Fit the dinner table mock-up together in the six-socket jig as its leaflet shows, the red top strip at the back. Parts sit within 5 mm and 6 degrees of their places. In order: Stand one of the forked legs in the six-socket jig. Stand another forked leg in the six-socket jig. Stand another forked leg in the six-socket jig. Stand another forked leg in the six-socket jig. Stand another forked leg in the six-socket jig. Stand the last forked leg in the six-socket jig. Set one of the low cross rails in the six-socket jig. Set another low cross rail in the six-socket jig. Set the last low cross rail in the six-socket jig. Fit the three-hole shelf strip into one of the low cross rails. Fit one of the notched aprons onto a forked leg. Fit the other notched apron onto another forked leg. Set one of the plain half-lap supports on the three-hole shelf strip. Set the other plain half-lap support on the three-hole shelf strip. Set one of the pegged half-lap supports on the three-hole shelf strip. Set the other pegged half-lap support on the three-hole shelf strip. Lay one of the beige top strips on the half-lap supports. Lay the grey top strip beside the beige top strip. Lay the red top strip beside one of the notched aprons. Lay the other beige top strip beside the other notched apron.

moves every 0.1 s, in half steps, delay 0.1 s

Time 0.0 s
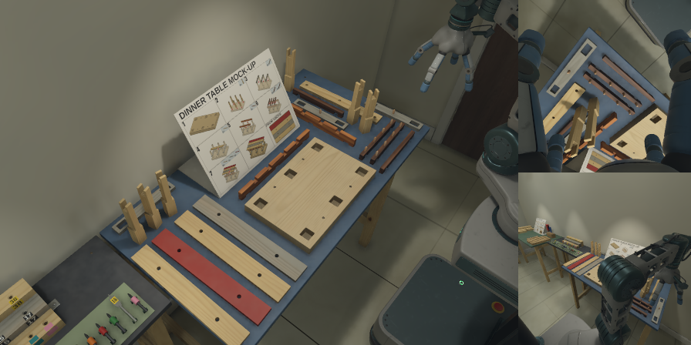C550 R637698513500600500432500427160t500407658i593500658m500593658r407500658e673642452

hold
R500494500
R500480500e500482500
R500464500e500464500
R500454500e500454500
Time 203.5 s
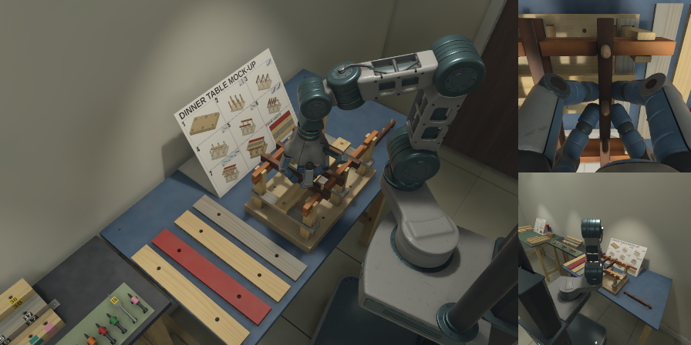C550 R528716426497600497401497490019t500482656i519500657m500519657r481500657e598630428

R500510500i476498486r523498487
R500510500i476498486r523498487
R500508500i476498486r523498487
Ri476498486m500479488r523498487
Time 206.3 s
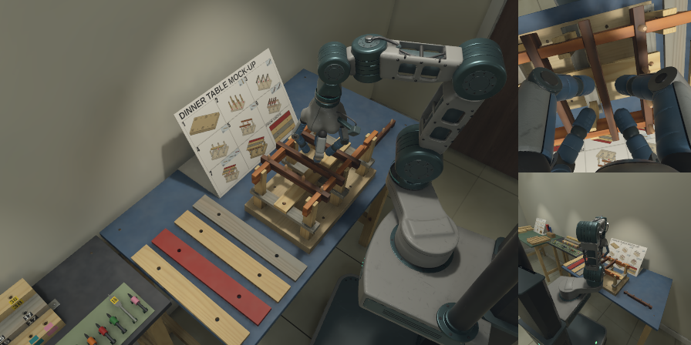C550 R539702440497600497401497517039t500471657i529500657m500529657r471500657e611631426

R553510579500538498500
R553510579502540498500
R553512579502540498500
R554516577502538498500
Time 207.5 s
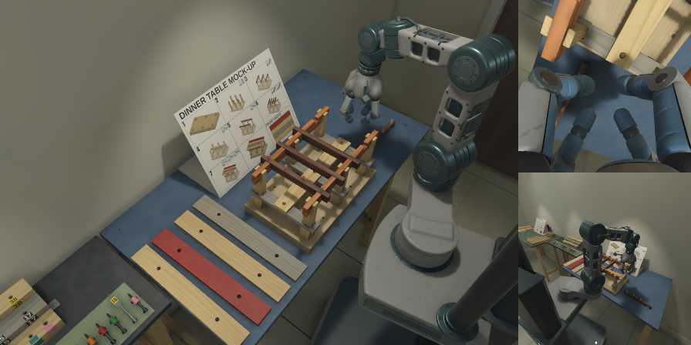C550 R577718490499600499450500587039t500471657i529500657m500529657r471500657e612631433

R565574554502534498500
R563580548502534498500
R564582542502532498500
R564584536502530498500
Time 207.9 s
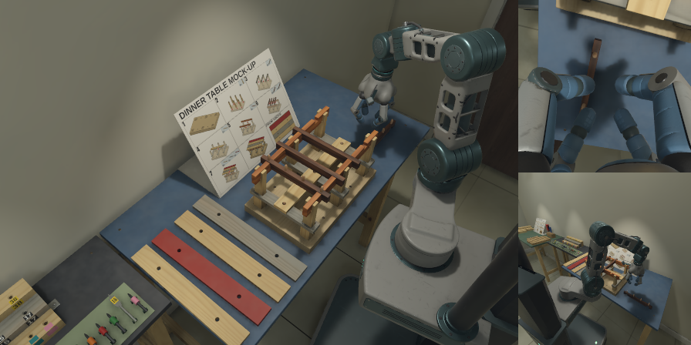C550 R589731500499600499471500596039t500471657i529500657m500529657r471500657e612632441

R556580529502526498500
R541568520502520500500
R523546511502512500500
R510522505
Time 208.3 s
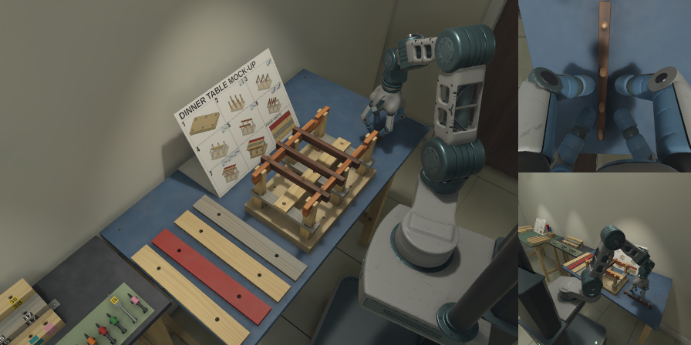C550 R601749507499600499490501600039t500471657i529500657m500529657r471500657e613637454

hold
hold
hold
R498518500e504508508
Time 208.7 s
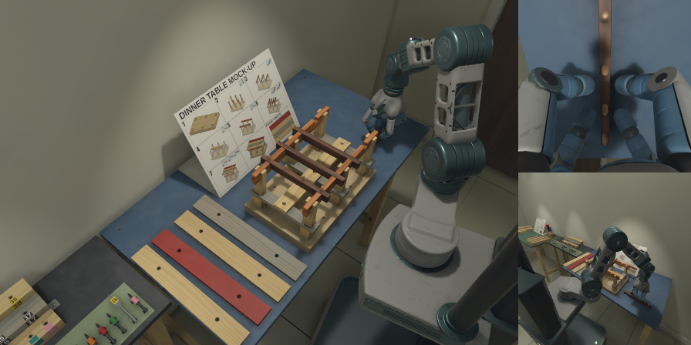C550 R602750507500600500491500600039t500471657i529500657m500529657r471500657e613637455

R498536498
R500540498
R498534500
R498526500
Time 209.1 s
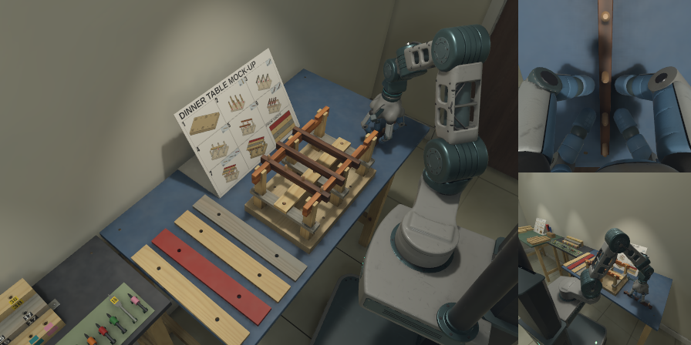C550 R602757507500600500491500600039t500471657i529500657m500529657r471500657e613640459

R500520500
R500510500
hold
hold
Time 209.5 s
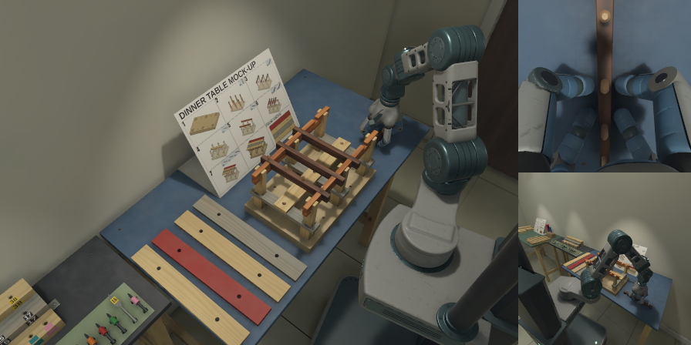C550 R602761507500600500491500600039t500471657i529500657m500529657r471500657e612641461

Rt500506500i495500500m500495500r506500500
Rt500512500i489500500m500489500r512500500
Rt500512500i489500500r512500500
Rt500505500i490500500m500489500r505500500
Rt500503498i496500498m500497498r503500498
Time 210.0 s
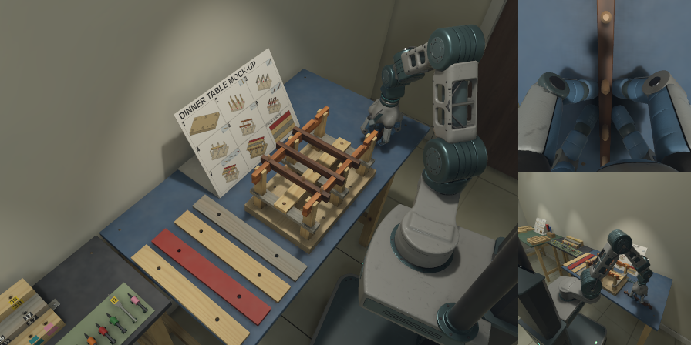C550 R602760507500600500491500600022t500481658i522500658m500522658r480500658e612641461

Rt500509495i488500493m500488494r513500493
Rt500515492i480500488m500481489r522500488
Rt500516491i477500486m500478487r524500486
Rt500515492i478500487r522500487
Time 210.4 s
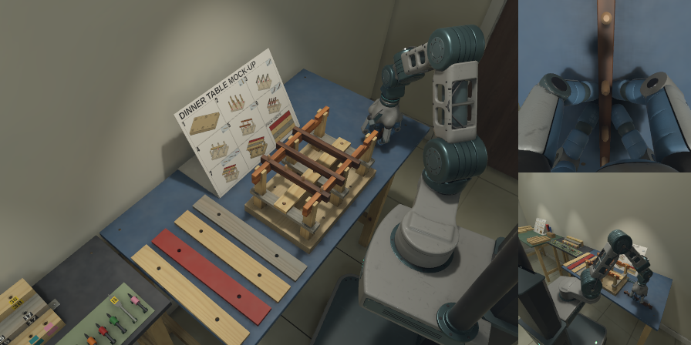C550 R602761507500600500491500600020t500482657i521500657m500521657r481500657e612641461

Ri478500488r521500488
hold
R500496500
R498488500
R492466504500504500500
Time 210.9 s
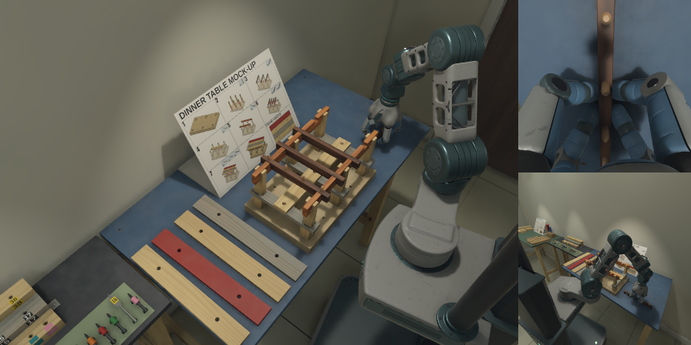C550 R602760507500600500491500600019t500482656i520500657m500520656r482500657e613641460

R484446507500510500500
R465432516500520500500
R447428523500530500500
R434430526500536498500
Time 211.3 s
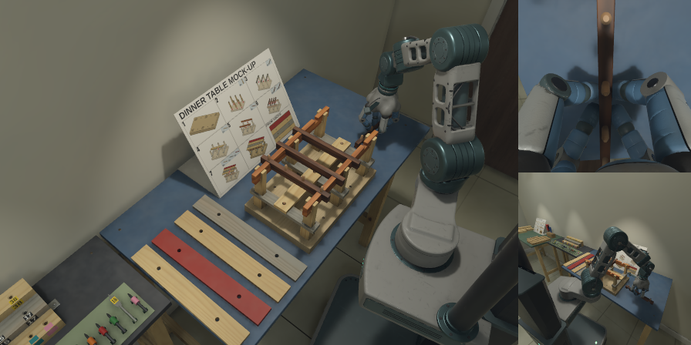C550 R595746510499600501505499600019t500482656i520500657m500520656r482500657e610637455

R432432526498538498500
R433432522500538500500
R431434520500536500500
R429434512500536500500
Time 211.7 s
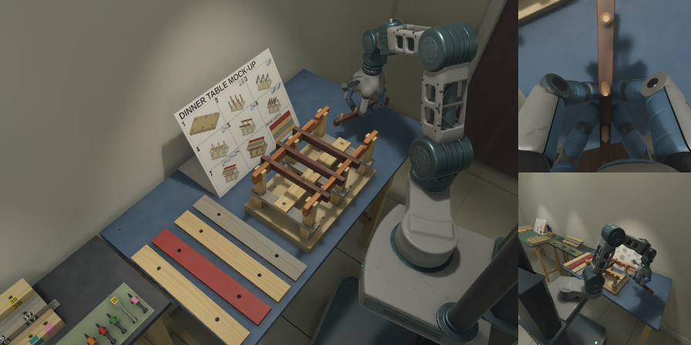C550 R583734515500600501529499596019t500482656i520500657m500520656r482500657e604636454

R429434508500536500500e470500496
R430434498500536500500
R433434488500538500500
R437434476500538500500
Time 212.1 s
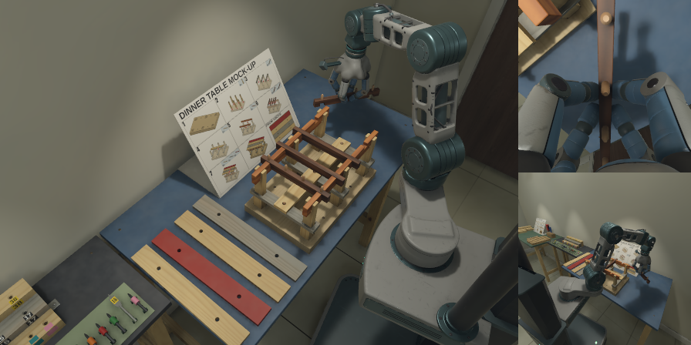C550 R566718515500600501556499583019t500482656i520500657m500520656r482500657e596635451

R444436463500536500500
R459446449500536500500
R467456440498536500500
R478472435498536500500
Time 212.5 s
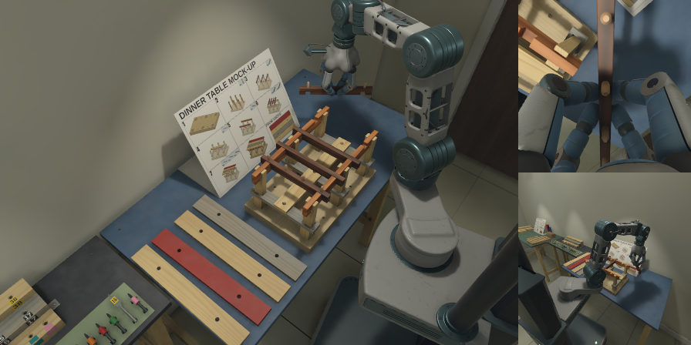C550 R556706505500600500576499565019t500482656i520500657m500520656r482500657e593633443

R488486433500536500500
R494496430500536500500
R500498428498538500500e527492452
R504500430498538500500
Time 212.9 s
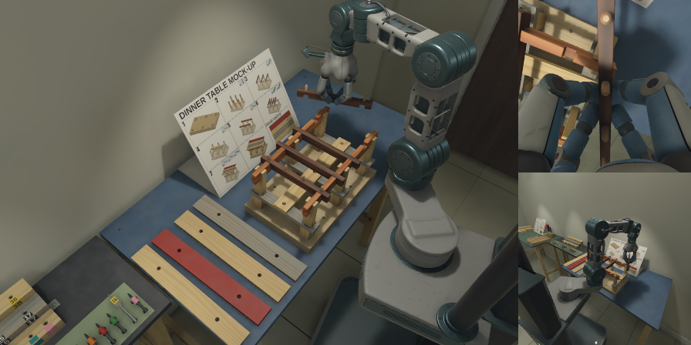C550 R555705490500600501591499542019t500482656i520500656m500520656r482500657e597630432

R508500432498536500500
R510506432498534500500
R510514436498532500500
R511526453500526500500
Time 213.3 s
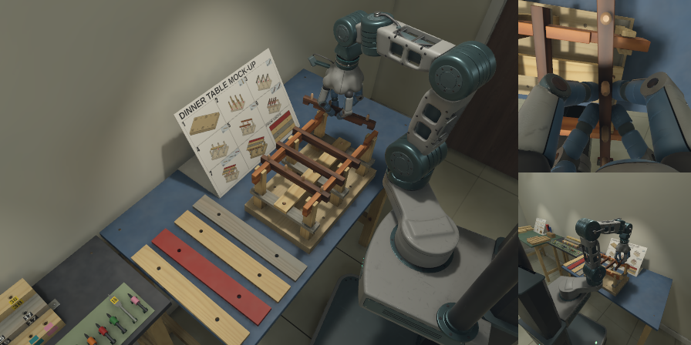C550 R557706476500600500598500518019t500482656i520500656m500520656r482500657e603631422

R506532468500518500500
R503522484
hold
hold
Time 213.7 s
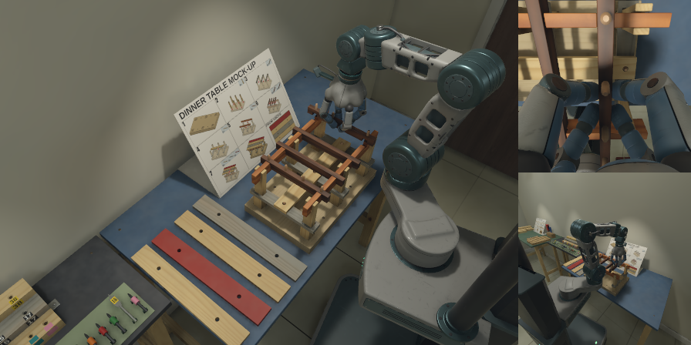C550 R558711472500600501600500510019t500482656i520500656m500520656r482500657e604631419

hold
R500500500
R500504500498500500500
R498508500496500502500
R498512502
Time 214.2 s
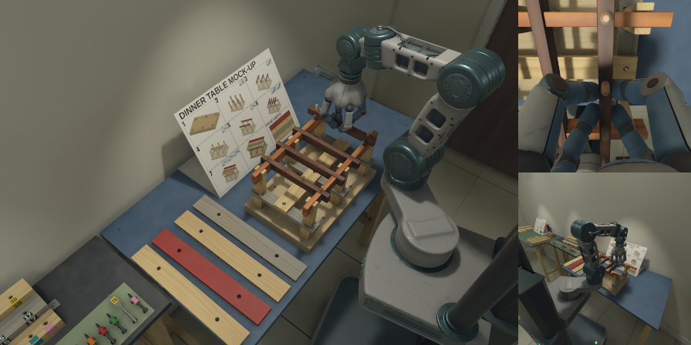C550 R557711472500600499600500510019t500482656i520500656m500520656r482500657e604631419

R500512500498498502500t500513493m501478487
R500510500
R500510500
R500512500
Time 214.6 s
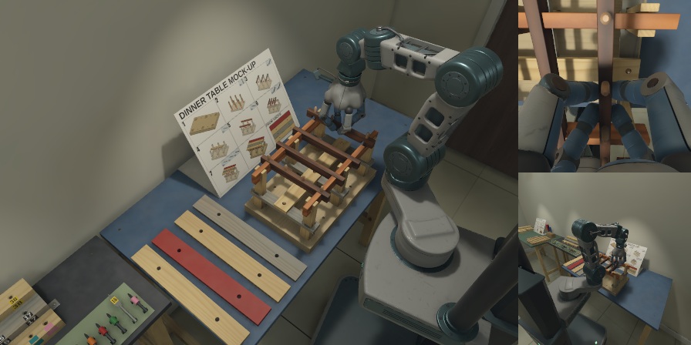C550 R557714472499600498599501511019t500482656i520500656m500520656r482500657e603631420

R500512500
R500510500
R500510500
R500510500
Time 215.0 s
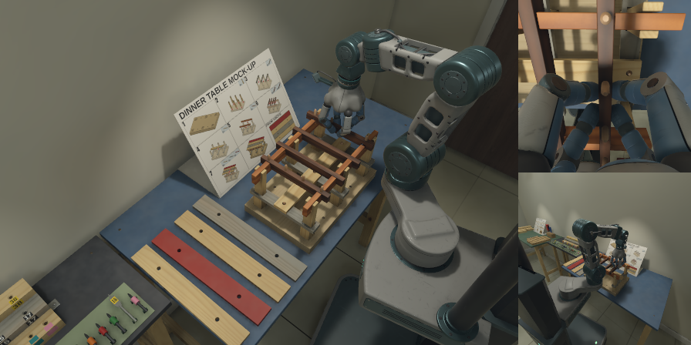C550 R557716472499600498599501511019t500482656i520500656m500520656r482500657e603631420

R500512500
R500512500
R500510500
R500510500
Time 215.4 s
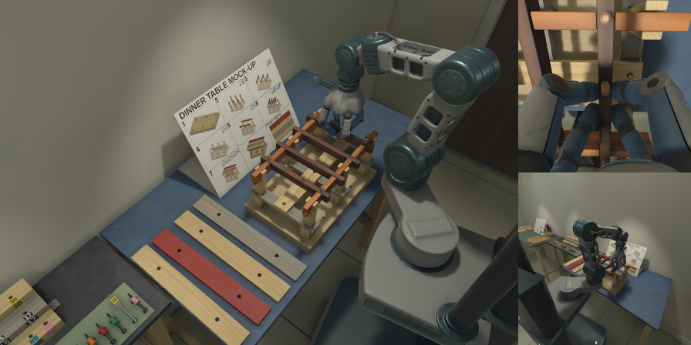C550 R557718472499600498599501511019t500482656i520500656m500520656r482500657e602631421

R500510500
hold
R500500500
hold
